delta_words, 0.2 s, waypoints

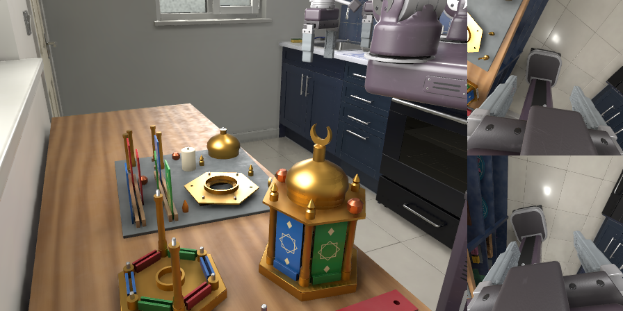R 449 136 1258, 0 100 0, 72 0 70, 94. L 236 152 1077, 0 100 0, 72 0 70, 94. Base. Camera 464, 0 39 92, 100 0 0

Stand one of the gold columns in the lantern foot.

R left 1 near 1 tipaway 0 L left 2 near 1 tipaway 0 B522548384
